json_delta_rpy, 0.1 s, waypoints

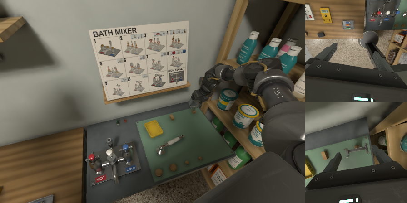R 597 -614 112, 29 -5 -95, -17 -99 0, 94. L 400 271 531, 0 0 -100, -39 -92 0, 110. Base. Head -27 43. Camera 123 -38 761, 65 -33 -69, -46 -89 0

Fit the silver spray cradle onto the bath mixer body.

{"right": {"position": {"x": 0.9, "y": -1.3, "z": -39.5}}, "left": {"position": {"x": 0.0, "y": 0.4, "z": -0.2}, "rotation": {"roll": 0.1, "pitch": -0.1, "yaw": 0.0}}, "base": {"forward": 0.2, "left": 0.0, "turn_left": 0.0}, "head": {"pan": 0.1, "tilt": 0.0}}
